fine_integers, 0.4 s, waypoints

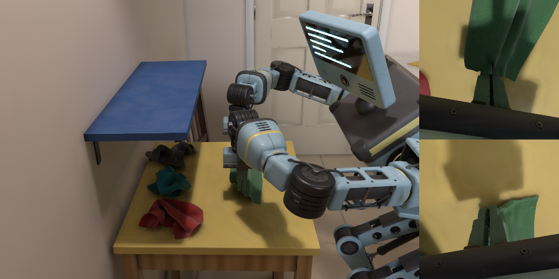R 567 -115 49, 3 0 -100, -100 0 -3, 4. L 560 111 49, 4 1 -100, -100 0 -4, 2. Base. Camera 561 1156 715, 8 -90 -44, -100 -6 -5
56699,-11539,4939,-22066,21984,-347,450,55975,11066,4886,-22038,21931,-380,219,0,0,0

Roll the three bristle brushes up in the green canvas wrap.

57878,-13043,8965,-21289,21220,-1807,421,57179,9373,8882,-21350,21220,-1803,303,-4,-1,-1
